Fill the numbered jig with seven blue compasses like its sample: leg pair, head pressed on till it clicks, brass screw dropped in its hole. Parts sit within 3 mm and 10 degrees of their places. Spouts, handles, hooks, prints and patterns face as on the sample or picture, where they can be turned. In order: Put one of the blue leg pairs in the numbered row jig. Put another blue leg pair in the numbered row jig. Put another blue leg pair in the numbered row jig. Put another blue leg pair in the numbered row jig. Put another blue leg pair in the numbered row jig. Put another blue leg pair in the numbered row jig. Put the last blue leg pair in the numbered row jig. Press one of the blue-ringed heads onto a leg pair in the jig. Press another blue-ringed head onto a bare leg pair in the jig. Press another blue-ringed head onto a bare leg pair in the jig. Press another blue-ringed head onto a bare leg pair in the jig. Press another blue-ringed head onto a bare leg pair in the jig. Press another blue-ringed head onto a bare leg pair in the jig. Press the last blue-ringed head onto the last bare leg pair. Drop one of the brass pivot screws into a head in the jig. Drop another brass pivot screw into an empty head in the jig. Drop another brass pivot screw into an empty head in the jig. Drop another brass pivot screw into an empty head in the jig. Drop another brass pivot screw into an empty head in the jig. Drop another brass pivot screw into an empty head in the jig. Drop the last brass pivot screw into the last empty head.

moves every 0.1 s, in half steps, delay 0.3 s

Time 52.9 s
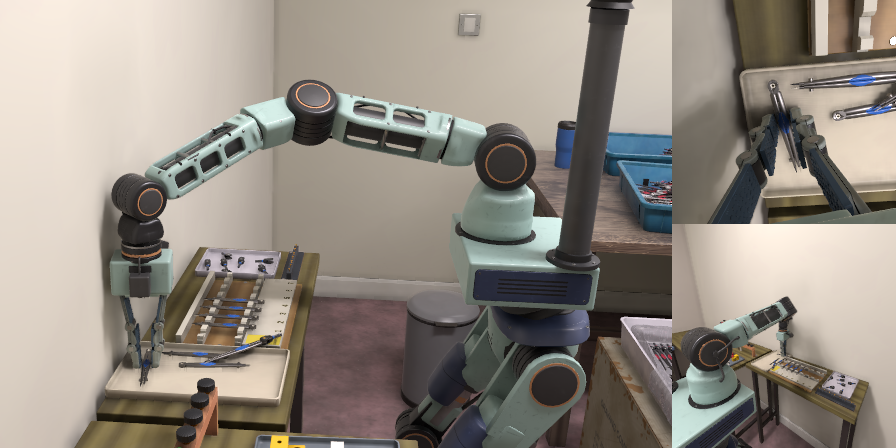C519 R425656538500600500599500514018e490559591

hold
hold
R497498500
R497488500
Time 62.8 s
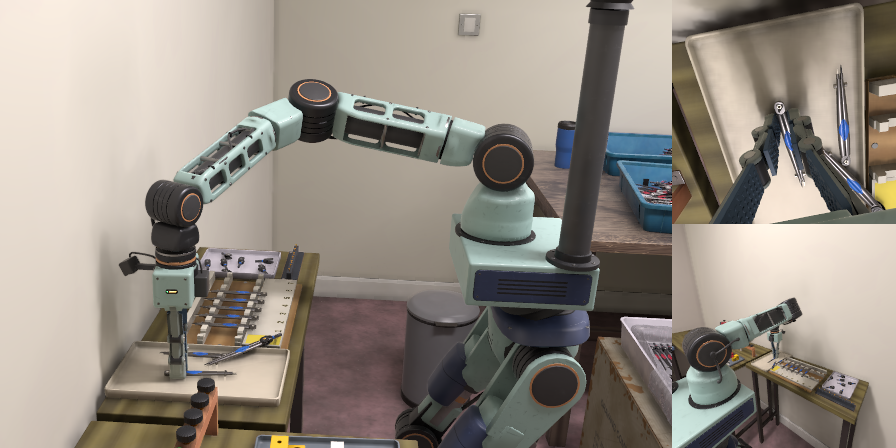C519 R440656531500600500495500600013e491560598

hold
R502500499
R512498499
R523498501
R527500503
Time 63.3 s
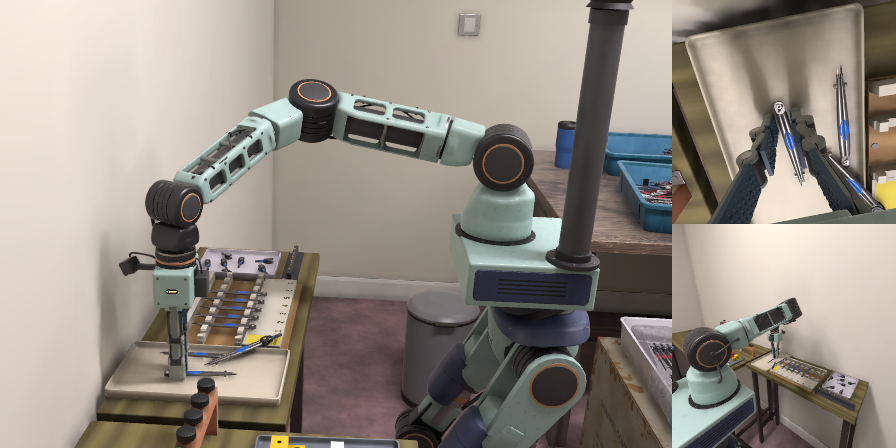C519 R440656531500600500495500600018e491560598

R526504501
R516504501
hold
hold
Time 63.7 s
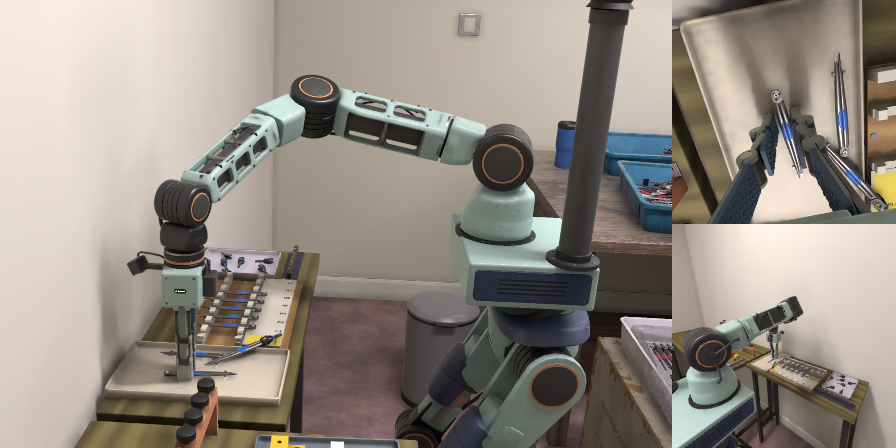C519 R445655531499600500495500600018e491557601

hold
R500500500499500498491
hold
R500500500500500500500
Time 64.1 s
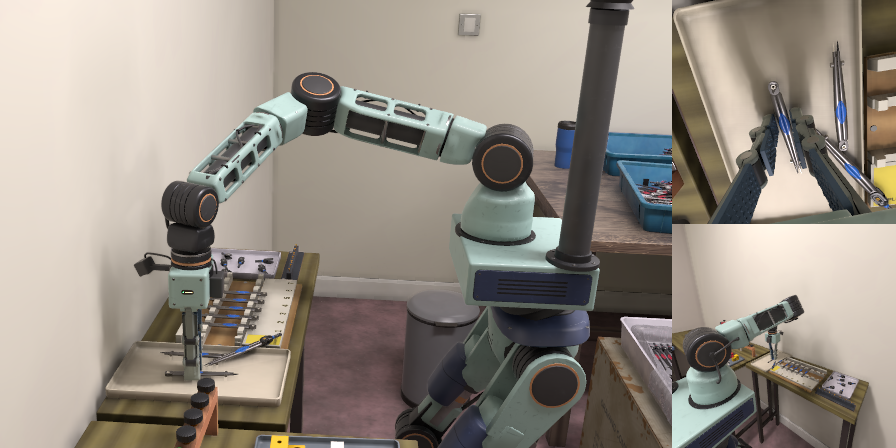C519 R446656531500600500495500600018e491557601

hold
hold
hold
R500492500
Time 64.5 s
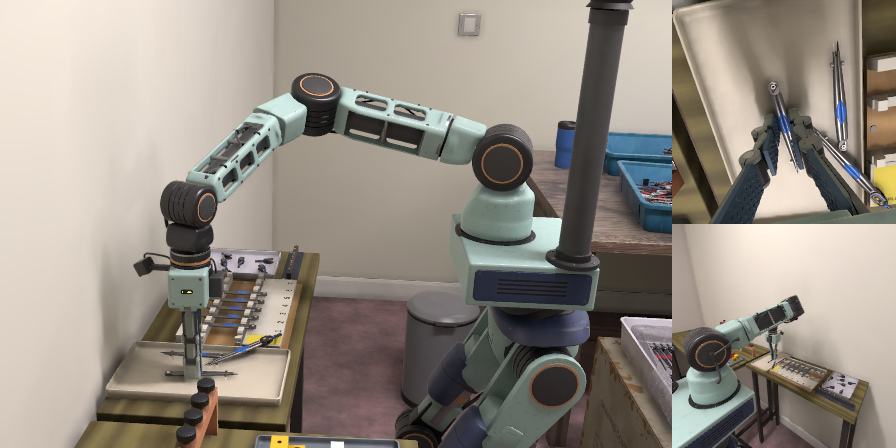C519 R446656531500600500495500600013e491557601

R500478500
R500458500500506500500
R500440503500520500500e509468506
R503432515500538500500e513462515
R506440530499556498500e519456526
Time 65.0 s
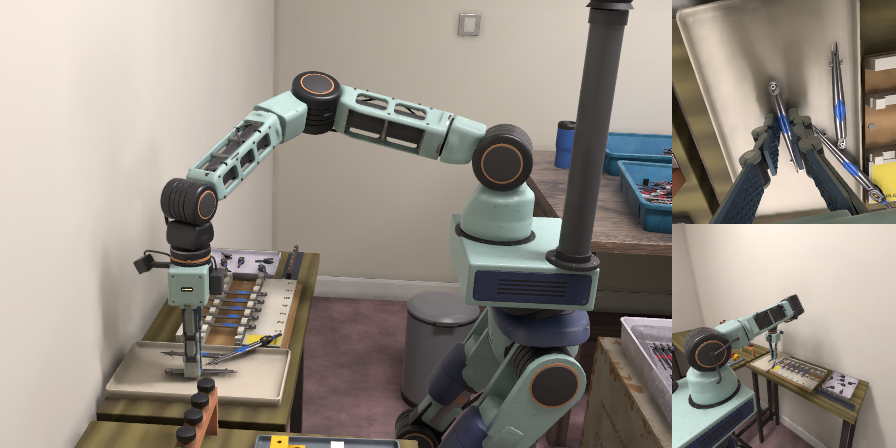C519 R446653531500600500496500600013e492554601

R508454549500568497500e523456535
R511476564500572497500e524462544
R514492571502572499500e528466549
R513498574500572500500
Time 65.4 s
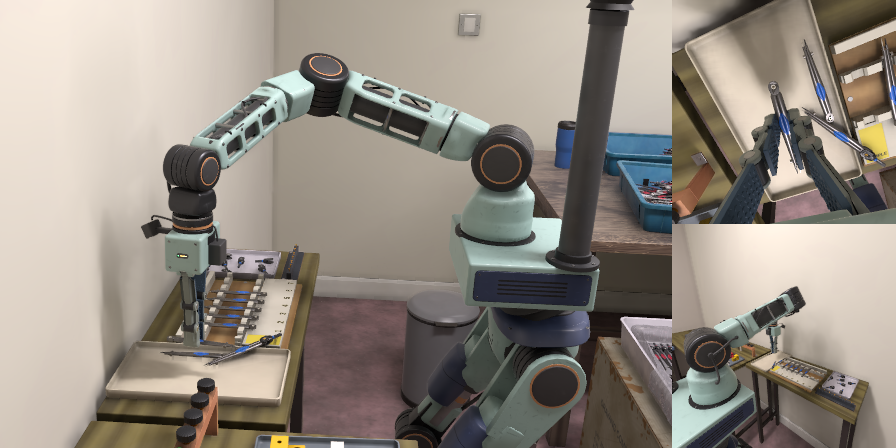C519 R447639536499600499529501596013e496545607

R513498574499572498500
R513500574500572497500
R513500574500574497500e534470537
R513500574502574499500e534472537
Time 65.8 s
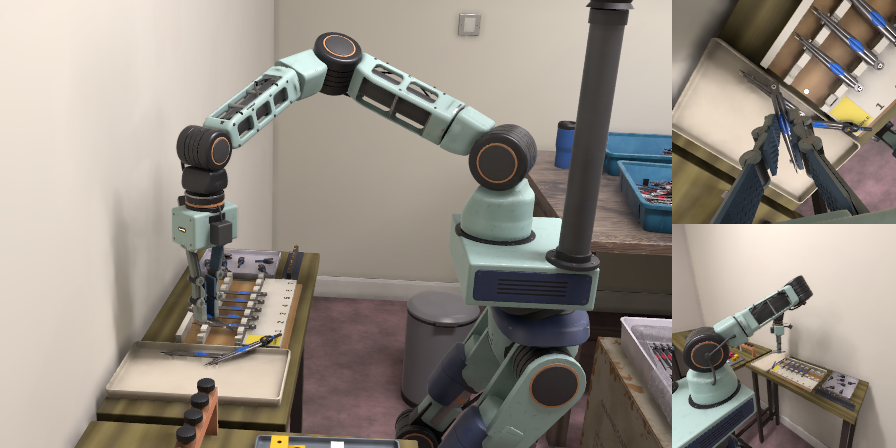C519 R450637551499600500575501566013e503537618

R513500574500574500500
R514500571500572500500
R513500574500572497500
R512500572500570497500
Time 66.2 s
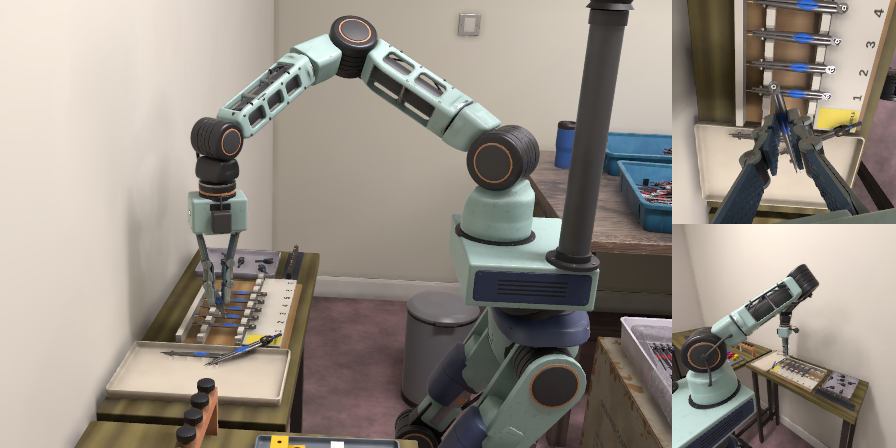C519 R453637568500600500599500517013e511530626

R513500574500572500500e535476522
R513500574500572500500e535478522
R513500574502572499500e533478516
R513500574502572499500
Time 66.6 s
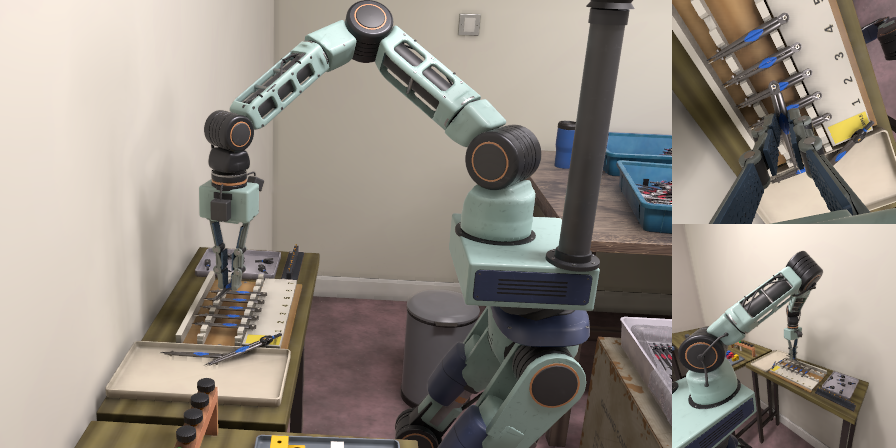C519 R456637584500600500593500462013e519524630

R513502570500570500500
R513506570500570500500
R510518566499572498500
R509536555500570500500e501504509
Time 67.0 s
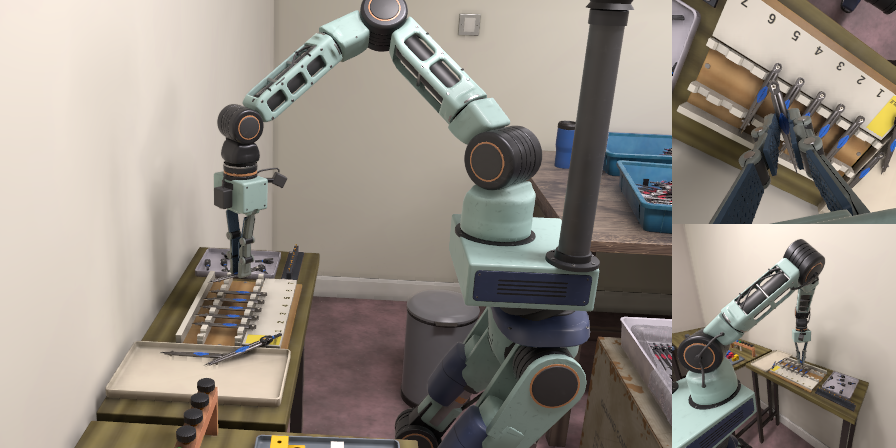C519 R459637600500600500559500420013e526519633

R505542535502558499500
R503536518502542499500
R501522504500524500500
R500510500
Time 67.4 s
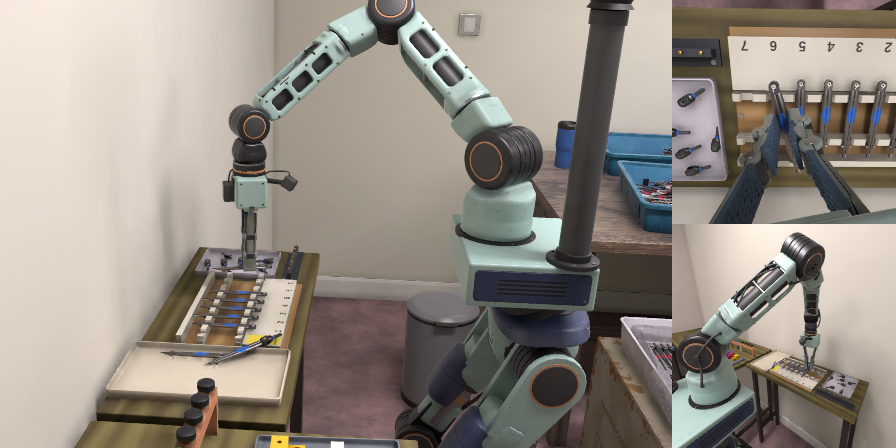C519 R461642613501600500510500401013e526519635

hold
hold
R492512499
R484526499500498500500
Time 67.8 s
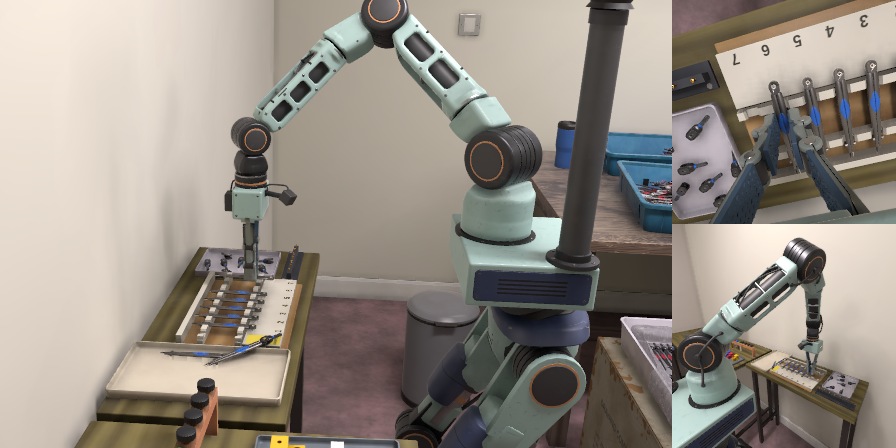C519 R461647614501600500495500400013e525520634

R487528499
R496520501501498502500
hold
hold
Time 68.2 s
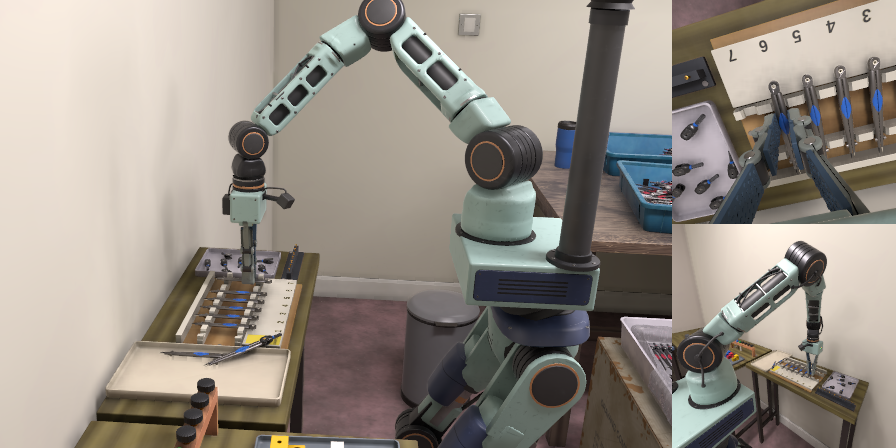C519 R459650614501600500496500400013e522523634

R500504500500500500510
R500504500500500500505
hold
hold
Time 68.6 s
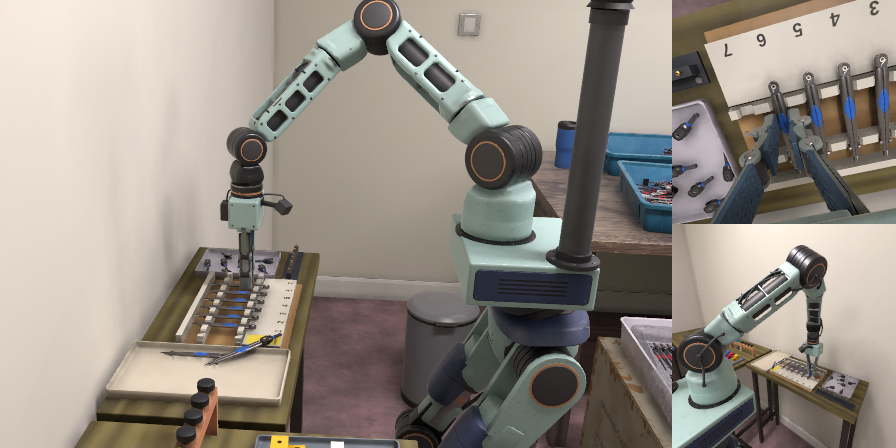C519 R459652614501600501496501400013e521524634

R500496500
R500486500
R500472497
R497456482
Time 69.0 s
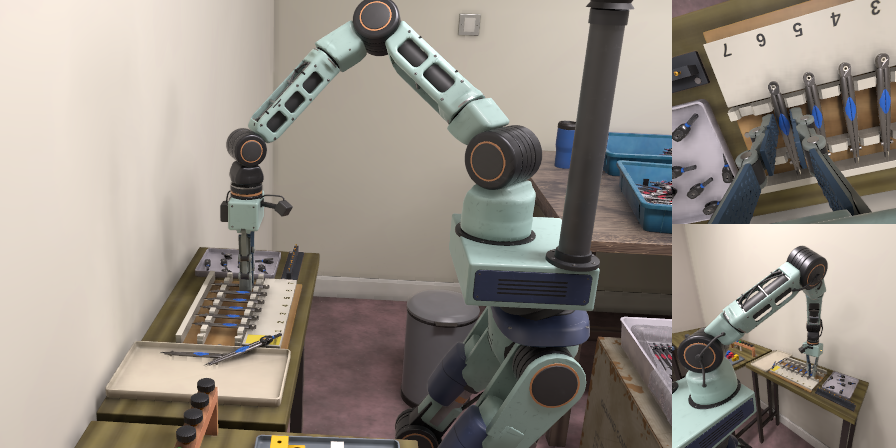C519 R459652614501600501496501400018e521524634

R492448464
R485462430e492488471
R477482399
R474494384
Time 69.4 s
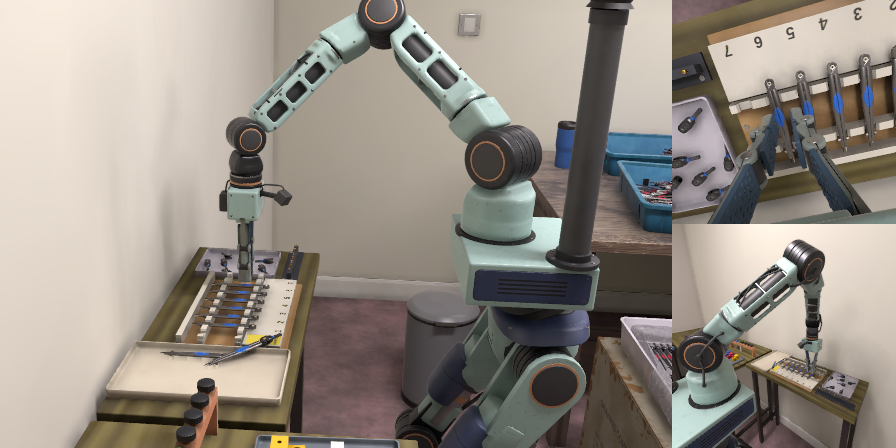C519 R458643610500600500496500400018e524519631

R474498381
R477500384498500501500e457516447
R477500384
R475500385
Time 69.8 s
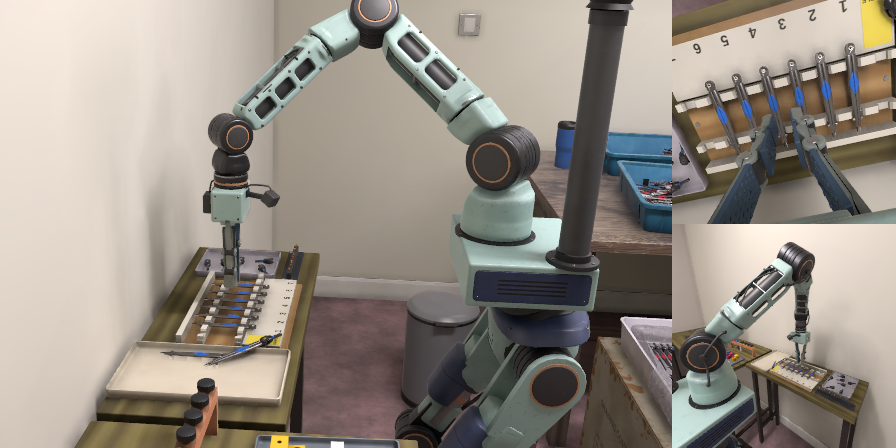C519 R452641583501600501496501400018e516520619

R475502385
R476514390
R481526408e463540445
R487534443
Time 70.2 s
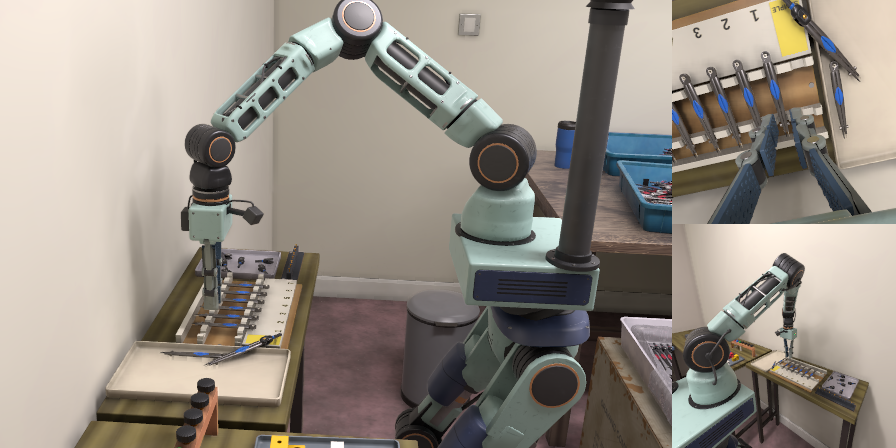C519 R447641561500600500496501400018e507524605

R494536477
R497524495
hold
hold
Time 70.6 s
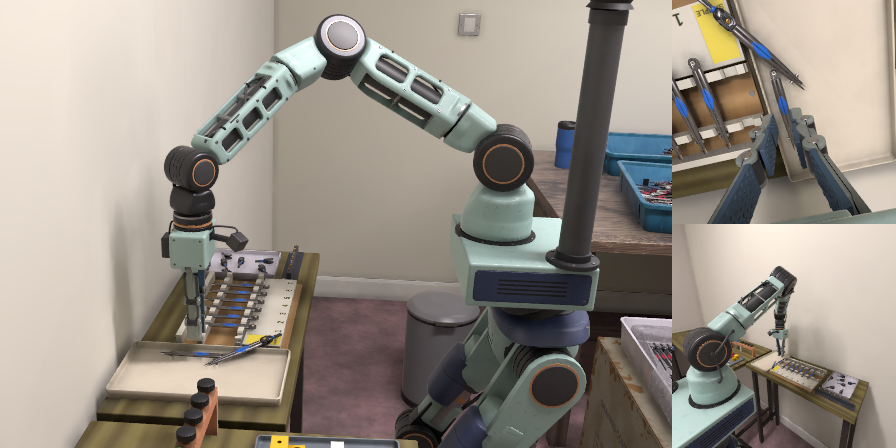C519 R444648547500600501496501400018e500532596

hold
R503514490
R506528481
R504532485
